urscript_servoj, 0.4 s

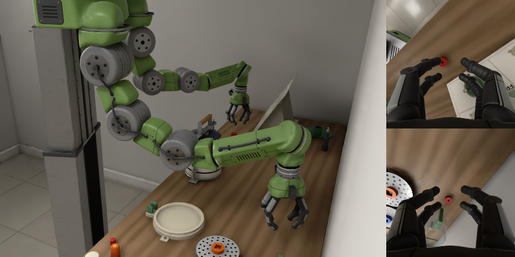R joints 14 19 34 59 124 142 102, 583 -321 103, 4 -2 -100, 99 14 3, 40, tips 18 -28 146, 18 28 146, -18 28 146, -18 -28 147. L joints 35 16 56 26 138 121 -47, 512 498 76, 0 0 -100, 88 48 0, 37, tips 19 27 146, 18 -26 146, -18 -26 146, -18 26 147. Torso joints 735. Base. Camera 357 -1149 724, -4 92 -39, 100 5 3
servoj([0.2419, 0.3401, 0.5962, 1.0215, 2.1645, 2.4785, 1.7838]) # right
rq_move(174) # right
set_thumb([0.018, -0.028, 0.146]) # right
set_index([0.018, 0.028, 0.146]) # right
set_middle([-0.018, 0.028, 0.146]) # right
set_ring([-0.018, -0.028, 0.147]) # right
servoj([0.6023, 0.2733, 0.9854, 0.4542, 2.4139, 2.1156, -0.8258]) # left
rq_move(181) # left
set_thumb([0.019, 0.027, 0.146]) # left
set_index([0.018, -0.026, 0.146]) # left
set_middle([-0.018, -0.026, 0.146]) # left
set_ring([-0.018, 0.026, 0.147]) # left
set_torso([0.735])
set_base([0.000, 0.000, 0.0000])

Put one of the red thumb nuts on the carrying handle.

servoj([0.2400, 0.3379, 0.5952, 1.0271, 2.1637, 2.4778, 1.7940]) # right
rq_move(175) # right
set_ring([-0.018, -0.029, 0.146]) # right
servoj([0.6029, 0.2734, 0.9857, 0.4544, 2.4147, 2.1157, -0.8268]) # left
rq_move(180) # left
set_thumb([0.019, 0.026, 0.146]) # left
set_index([0.018, -0.026, 0.147]) # left
set_ring([-0.018, 0.026, 0.146]) # left
set_base([0.000, 0.000, -0.0005])
